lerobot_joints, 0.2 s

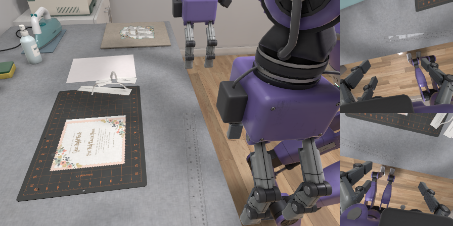R joints 128 77 -65 124 -69 98 -101, 475 -114 985, 0 0 -100, 0 -100 0, 128. L joints 143 105 -87 121 112 -98 47, 476 302 1003, 0 0 -100, 0 -100 0, 128. Torso joints 285. Camera 617 496 1286, -9 -77 -64, -99 12 1
{"right_j1.pos": 128.2, "right_j2.pos": 76.8, "right_j3.pos": -65.2, "right_j4.pos": 123.8, "right_j5.pos": -68.9, "right_j6.pos": 98.0, "right_j7.pos": -101.1, "right_grip.pos": 100, "left_j1.pos": 143.0, "left_j2.pos": 105.2, "left_j3.pos": -86.9, "left_j4.pos": 120.6, "left_j5.pos": 112.2, "left_j6.pos": -98.2, "left_j7.pos": 46.7, "left_grip.pos": 100, "t1.pos": 284.8}

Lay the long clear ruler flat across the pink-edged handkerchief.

{"right_j1.pos": 128.2, "right_j2.pos": 76.8, "right_j3.pos": -65.2, "right_j4.pos": 123.8, "right_j5.pos": -68.9, "right_j6.pos": 98.0, "right_j7.pos": -101.1, "right_grip.pos": 69, "left_j1.pos": 143.0, "left_j2.pos": 105.2, "left_j3.pos": -86.9, "left_j4.pos": 120.6, "left_j5.pos": 112.2, "left_j6.pos": -98.2, "left_j7.pos": 46.7, "left_grip.pos": 100, "t1.pos": 284.8}
